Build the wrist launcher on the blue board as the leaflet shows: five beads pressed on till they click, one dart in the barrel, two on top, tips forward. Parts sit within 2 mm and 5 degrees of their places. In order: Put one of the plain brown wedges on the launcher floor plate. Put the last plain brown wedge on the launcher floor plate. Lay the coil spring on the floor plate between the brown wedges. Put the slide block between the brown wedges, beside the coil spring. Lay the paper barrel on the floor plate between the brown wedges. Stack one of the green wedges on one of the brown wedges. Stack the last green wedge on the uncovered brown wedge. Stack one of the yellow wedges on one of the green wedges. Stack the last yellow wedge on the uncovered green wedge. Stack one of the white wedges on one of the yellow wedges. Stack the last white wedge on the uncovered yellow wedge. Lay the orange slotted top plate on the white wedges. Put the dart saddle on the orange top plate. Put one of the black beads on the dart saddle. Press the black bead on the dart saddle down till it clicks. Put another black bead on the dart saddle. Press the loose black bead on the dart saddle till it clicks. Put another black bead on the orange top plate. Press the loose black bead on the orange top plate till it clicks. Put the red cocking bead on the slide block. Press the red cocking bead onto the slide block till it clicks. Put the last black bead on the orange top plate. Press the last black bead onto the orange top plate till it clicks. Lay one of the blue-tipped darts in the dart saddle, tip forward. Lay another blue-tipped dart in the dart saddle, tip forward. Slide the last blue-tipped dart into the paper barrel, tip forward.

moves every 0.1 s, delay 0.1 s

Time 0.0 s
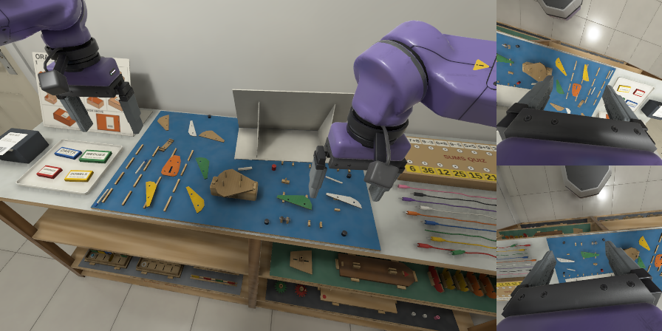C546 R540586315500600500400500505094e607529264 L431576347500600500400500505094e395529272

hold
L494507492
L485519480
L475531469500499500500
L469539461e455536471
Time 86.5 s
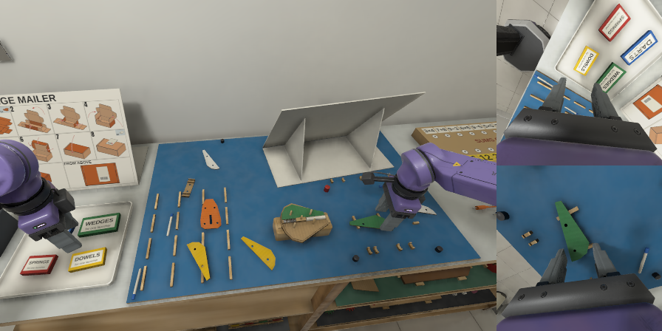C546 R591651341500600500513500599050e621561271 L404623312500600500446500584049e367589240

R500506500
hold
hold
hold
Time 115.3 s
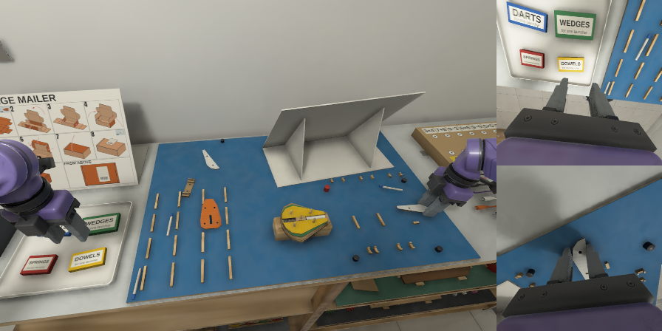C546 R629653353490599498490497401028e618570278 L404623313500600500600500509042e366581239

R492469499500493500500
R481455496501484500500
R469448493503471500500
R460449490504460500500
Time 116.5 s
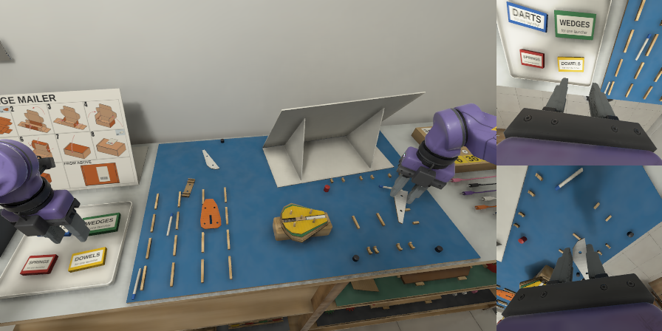C546 R590628344494600498596505471028e621554268 L404623313500600500600500509042e366581239

R449499489503445499500
R450500489503445500500
R449500489503445500500
R449500488502445500500
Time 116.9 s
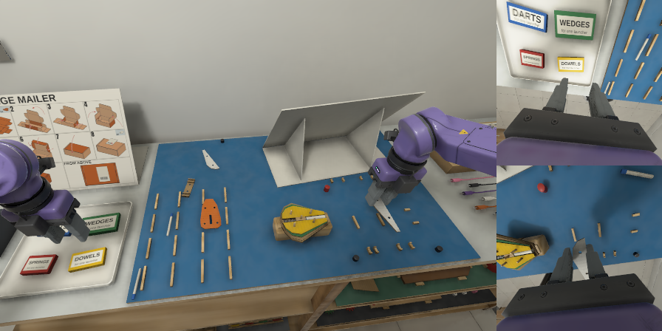C546 R575628341496600499596504527028e617551272 L404623313500600500600500509042e366581239

R447500488502445499500
R445500487502445499500
R442500487502444499500
R439500486501445500500
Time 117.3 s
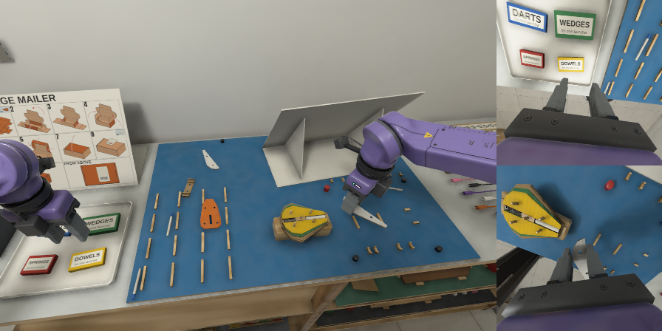C546 R555628336499600499554501584028e611548278 L404623313500600500600500509042e366581239

R436500486501447500500
R436502485500452500500
R445508487500462500500
R458514490500473500500
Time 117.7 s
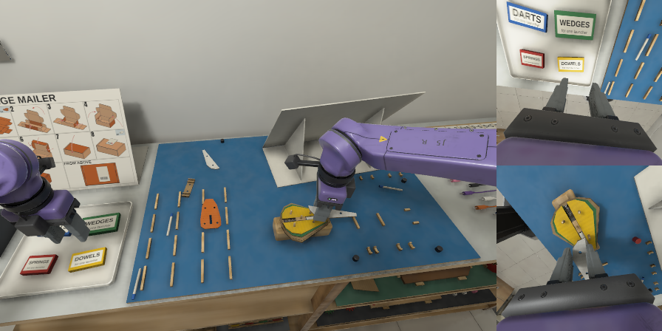C546 R537628332500600499505501600028e599546286 L404623313500600500600500509042e366581239

R476513495
R489508498500494500500
hold
hold
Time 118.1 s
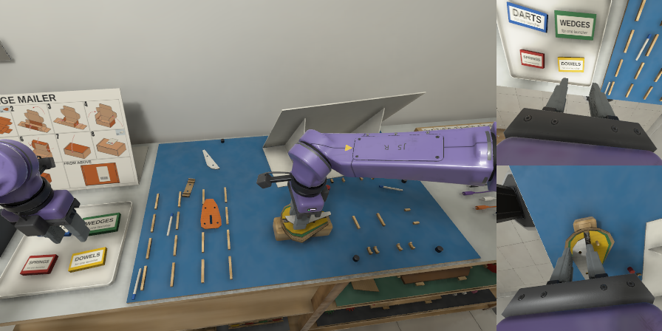C546 R528632330500600499487501599028e595547289 L404623313500600500600500509042e366581239

hold
hold
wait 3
R500504500500500501500
R500508500
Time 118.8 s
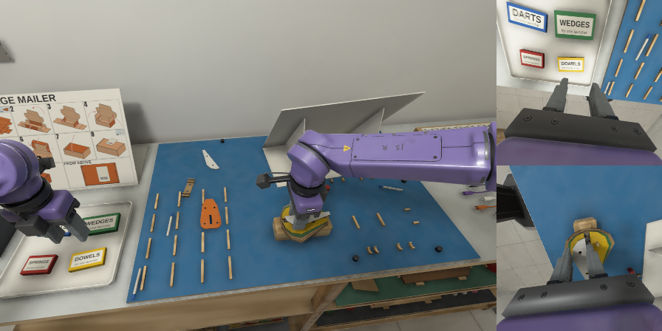C546 R528632330500600499487501599028e595547290 L404623313500600500600500509042e366581239

R500512500
R501511500
hold
R500503500
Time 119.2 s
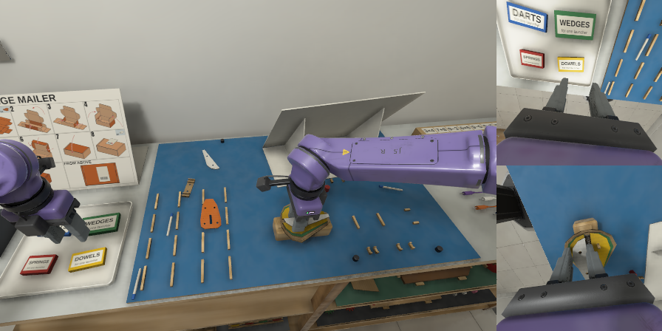C546 R528636330499600499487501599028e595549290 L404623313500600500600500509042e366581239

hold
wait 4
R500505500
R500508500
R500509500
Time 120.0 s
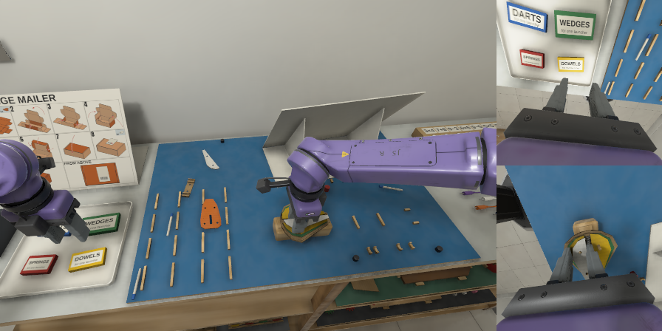C546 R528637330499600499487501599028e595549291 L404623313500600500600500509042e366581239

R501505500500500500510
R501502500500500500507
hold
hold
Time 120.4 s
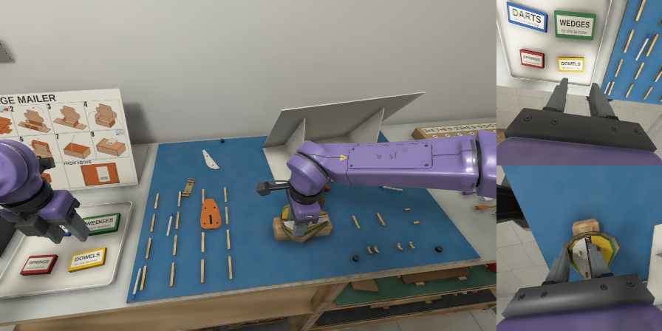C546 R528638330499600499487501599035e595550291 L404623313500600500600500509042e366581239

hold
hold
R500493500
R500486500
R500478500
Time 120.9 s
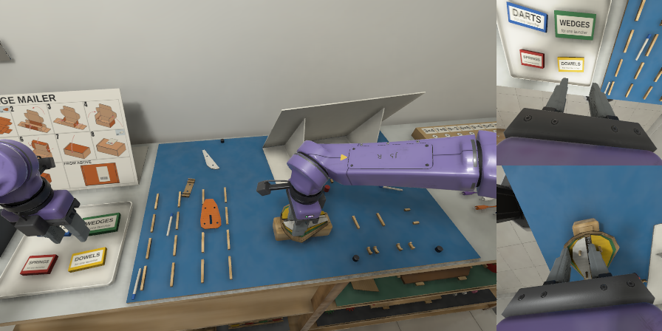C546 R528637330499600499487501599035e595549290 L404623313500600500600500509042e366581239

R503474498500501500500
R516474494501503500500
R532476488500507500500
R548482482500512500500
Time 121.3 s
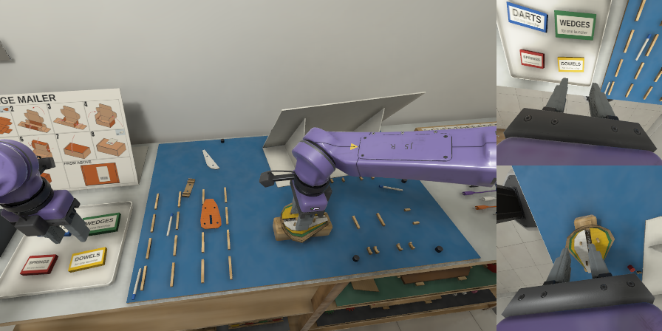C546 R535627327499600500492500600035e600545286 L404623313500600500600500509042e366581238

R556488479500516500500
R560493477500520500500
R561494477499523499500
R561494477499525499500
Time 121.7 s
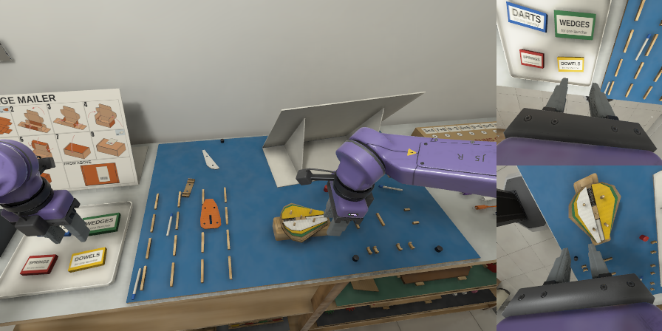C546 R551625321499600501511500599035e615546271 L404623313500600500600500509042e366581239

R561494477499526499500
R561495477499527499500
R561495476499527499500
R561495476499526499500
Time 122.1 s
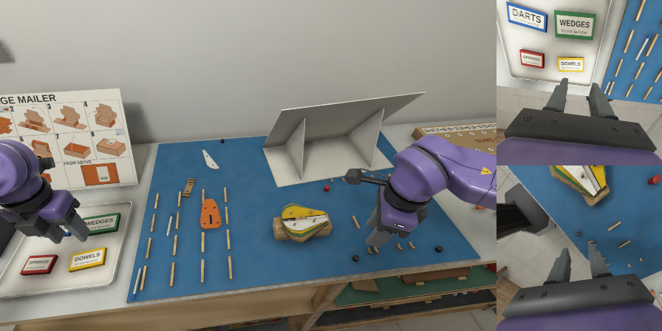C546 R574622313499600500544500590035e628554252 L404623313500600500600500509042e366581239

R560495477499525498500
R559496477499522498500
R558498477499520499500e507575455
R553503479499516499500
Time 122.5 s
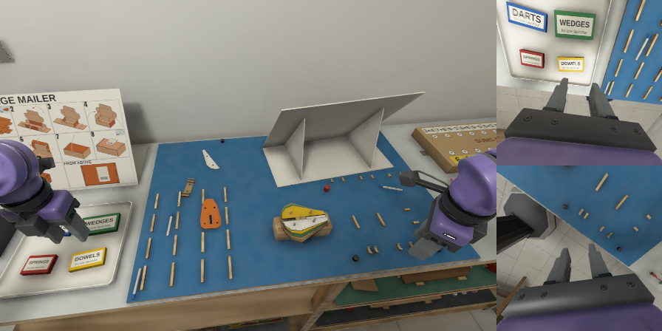C546 R593621306498600501564500577035e634577235 L404623313500600500600500509042e366581239

R546507482499511499500
R531507488499506498500
hold
hold
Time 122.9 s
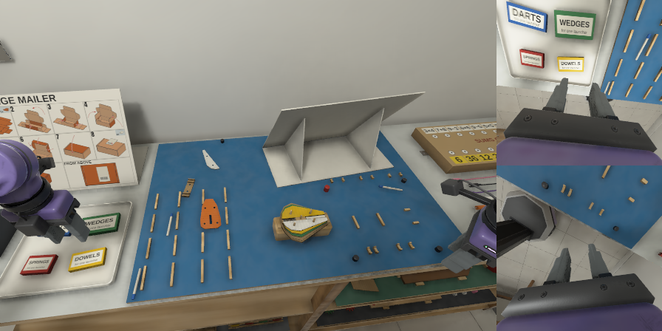C546 R603623303499600501570500572035e633589226 L404623313500600500600500509042e366581239

hold
hold
hold
B500500496
B500500482
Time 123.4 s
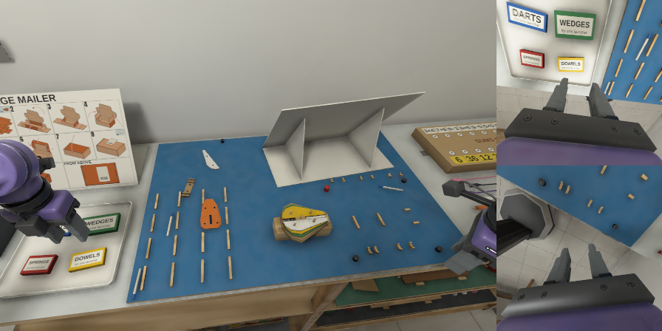C546 R603623302500600500570500572035e633588226 L404623313500600500600500509042e366581239

R501500499 B500500462
R502500499500501500500 B500500445
L503499501 B500500436
R501500499 B500500436
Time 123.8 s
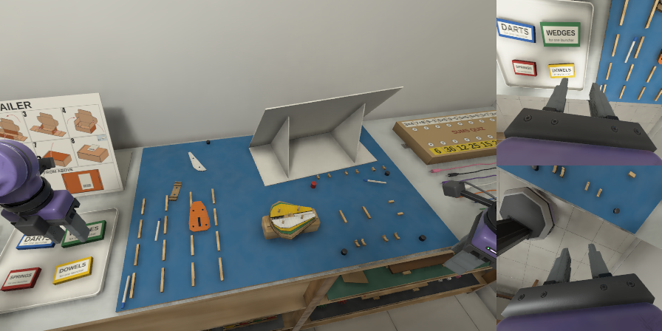C546 R604623302500600500570500571035e633588223 L404623313500600500600500509042e367581242

R500500499 B500500443
B500500458
R499500500 L498500499 B500500478
hold
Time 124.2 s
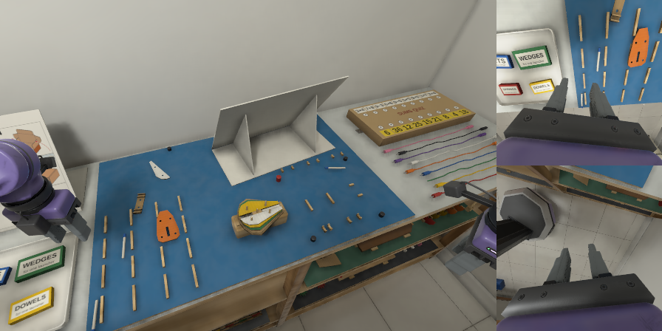C546 R604623302500600500570500571035e633589225 L404623313500600500600500509042e366581240

R498500501 L498500499
hold
hold
hold
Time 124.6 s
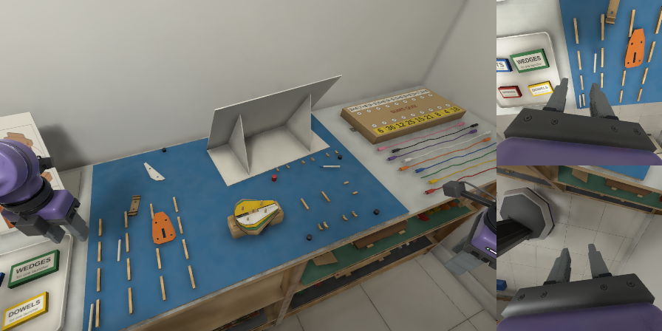C546 R604623302500600500570500571035e633588226 L404623313500600500600500509042e366581239

hold
L505502516500497500500
L510506533500493500500
L515510550500488500500
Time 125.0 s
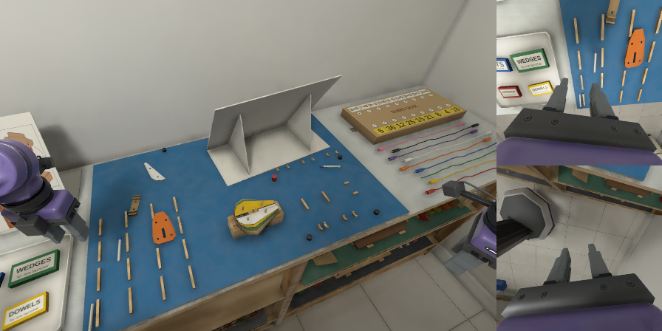C546 R604623302500600500570500571035e633588227 L404623315500600500599500510042e366579243

L517514559500483500500
L519516563501479500500
L519517564501477500500
L519517564501475500500
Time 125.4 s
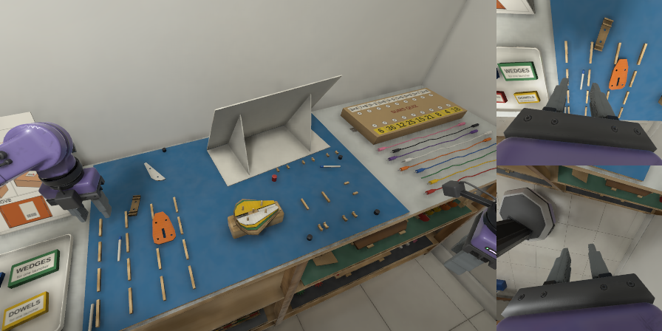C546 R603623302500600500570500571035e633588226 L410628334500600499596500529042e371569263

L519517564501474500500
L520517564501474500500e537493557
L520517564502475500500
L520517564502476500500
